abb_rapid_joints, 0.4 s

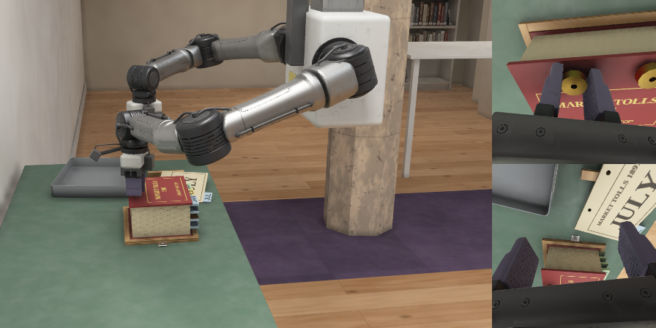R joints 73 59 -85 111 79 -84 126, 472 -307 983, 0 0 -100, -96 -27 0, 94. L joints 70 14 -89 85 71 -85 54, 521 -1 921, 0 0 -100, -29 -96 0, 27. Torso joints 402. Base. Camera 607 1696 1519, -21 -93 -30, -98 21 2
T_ROB_R: MoveAbsJ [73.0,59.3,-85.3,110.6,78.6,-83.8,125.6], vmax, fine, tool0;
T_ROB_R: g_MoveTo 94.0;
T_ROB_L: MoveAbsJ [70.3,14.2,-88.9,84.7,71.2,-84.6,54.4], vmax, fine, tool0;
T_ROB_L: g_MoveTo 26.6;
Set_torso [401.8];
Set_base [0.0,0.0,0.0];

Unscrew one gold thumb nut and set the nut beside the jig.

T_ROB_R: MoveAbsJ [73.0,59.4,-85.3,110.6,78.6,-83.9,125.6], vmax, fine, tool0;
T_ROB_L: MoveAbsJ [66.8,14.1,-83.5,85.2,67.3,-88.7,105.6], vmax, fine, tool0;
T_ROB_L: g_MoveTo 0.0;
Set_base [0.0,0.1,0.0];
